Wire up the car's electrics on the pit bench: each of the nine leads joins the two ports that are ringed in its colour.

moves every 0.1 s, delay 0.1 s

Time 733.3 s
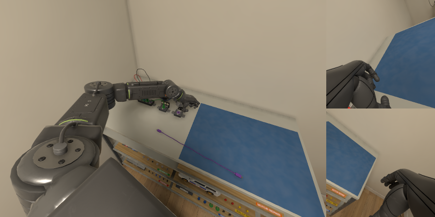C546 R624577225500600500559500581081t513490603i518589604m503590605r489590602l476588586e588563142 L538624367518597487409512461021t514484590i514437591m505463563r492466556l482468550e440572337 E537546

L530496483480487502500
L530496483480487502500
L529496482480487502500
L529496480481487502500e527499502
L528499474484488502500
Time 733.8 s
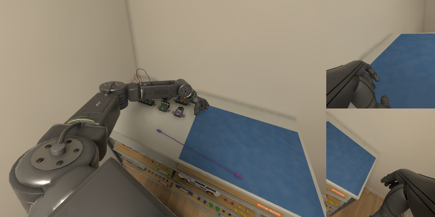C546 R624577225500600500559500581081t513490603i518589604m503590605r489590602l476588586e588563142 L551623359520591463418495443021t514484590i514437591m505463563r492466556l482468550e452573338 E537546

L527501465488488502500
L525505453494489501500
L523507442500490501500
L522509436504492501500
L520510433506492501500
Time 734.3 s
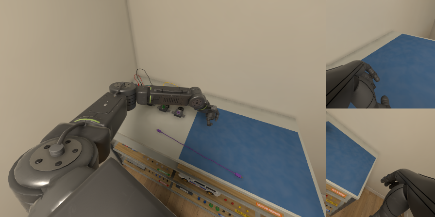C546 R624577225500600500559500581081t513490603i518589604m503590605r489590602l476588586e588563142 L562625339524588459428488432021t514484590i514437591m505463563r492466556l482468550e460575338 E537546

L520510433506492500500
L520510434507492500500e532520489
L520510434507492500500
L520509434507492500500
L519510434506492501500
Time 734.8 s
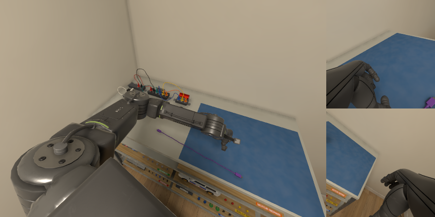C546 R624577225500600500559500581081t513490603i518589604m503590605r489590602l476588586e588563142 L572630309527592472437495422021t514484590i514437591m505463563r492466556l482468550e473583333 E537546

L519511435506492501500e548522471
L517517442505493501500e544521469
L514525452505495500500e536521469
L509532470503497500500e521520475
L505533484e510517482
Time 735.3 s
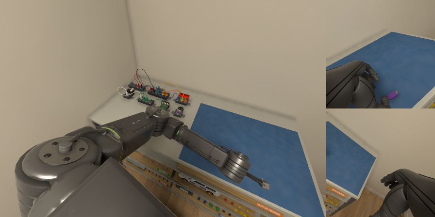C546 R624577226500600500559500581081t513490603i518589604m503590605r489590602l476588586e588563142 L579639290528594481444500417021t514484590i514437591m505463563r492466556l482468550e490593321 E537546

L501524495e503511490
L499513499e501505495
hold
hold
hold
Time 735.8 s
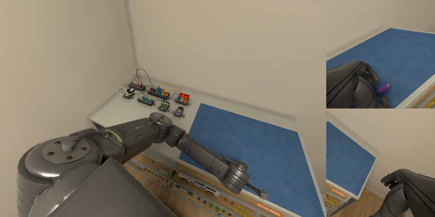C546 R624577226500600500559500581081t513490603i518589604m503590605r489590602l476588586e588563142 L579645288528594481444500417021t514484590i514437591m505463563r492466556l482468550e490596319 E537546

L499499500
L500503504t501495500i501505500
L502511511500498500500
L503518516t500496500i500505500
L503522516500498500500t500498500i500503500
L502521512
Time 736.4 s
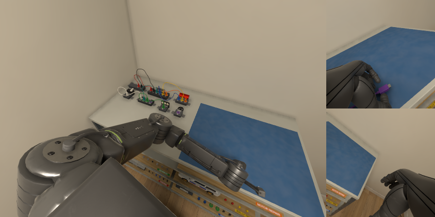C546 R624577226500600500559500581081t513490603i518589604m503590605r489590602l476588586e588563142 L581650292528594481445500416013t514479590i514443592m505463563r492466556l482468550e490597318 E537546

L501518506500499499500t500501500
L499513502t500496498i501507497m500500499r500500499l500499499
Lt500499500i500501500m500501500l500499500
Lt501495499i501504499m500500499l500500499
Lt500501501i499497501m500500501l500500501
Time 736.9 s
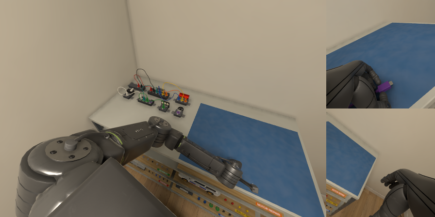C546 R624577226500600500559500581081t513490603i518589604m503590605r489590602l476588586e588563142 L581655294529594481446500416009t515476589i515446591m505464562r492466555l482467550e489599316 E537546

hold
Lt499503502i499497501
Lt499500501i500502501
L499500500t500497501i501504501
Lt500496501
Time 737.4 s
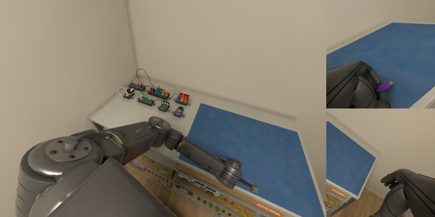C546 R624578226500600500559500581081t513490603i518589604m503590605r489590602l476588586e588563142 L581655294529594481446500416009t515476590i515446591m505464563r492466555l482467550e489599316 E537546

Li501505500
Lt500497500i500505500
Lt499501500i499501500
Lt500500499i500502499m500500499l500500499
Lt500497498i501503498m500500497r500500498l500500498
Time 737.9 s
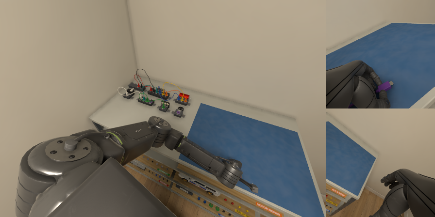C546 R624578226500600500559500581081t513490603i518589604m503590605r489590602l476588586e588563142 L581655294529594481446500416004t515474590i515451591m505464563r492466555l482467550e489599316 E537546

L499500500l501500498
Lt500495499i501504499m500500497r500500497l501500498
Lt500497499m500500497l501500498
Lt500498500i500502500r500500498l500500498
Lm500500497r500499498l500500498
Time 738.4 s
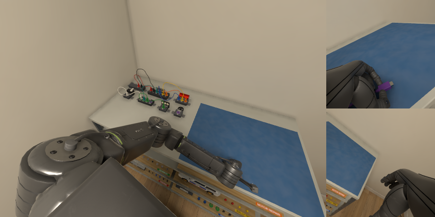C546 R624577226500600500559500581081t513490603i518589604m503590605r489590602l476588586e588563142 L581655294529594481446500416003t515473590i516451592m505463557r492466551l482467546e489599316 E537546

hold
Li500502499m500500499l500499499
L498492500t500495499i500504498
L497479500t501493497i501507496m500499499r500499499l500499499
L493465502500501500500m500499498r500499498l500499498
L487455505500504500500t501496498i501504498e491480521
